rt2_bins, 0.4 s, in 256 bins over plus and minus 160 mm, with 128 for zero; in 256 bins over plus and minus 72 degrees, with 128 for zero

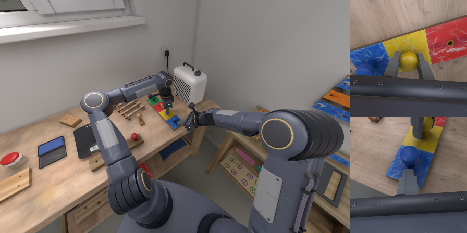R 460 182 33, 7 77 -64, 100 -8 1, 0. L 508 289 42, 0 0 -100, 78 63 0, 32. Base. Camera 45 32 575, 62 26 -74, 39 -92 0

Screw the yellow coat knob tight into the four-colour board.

0 128 128 128 128 128 128 255 128 128 128 129 128 37 254 128 128 128
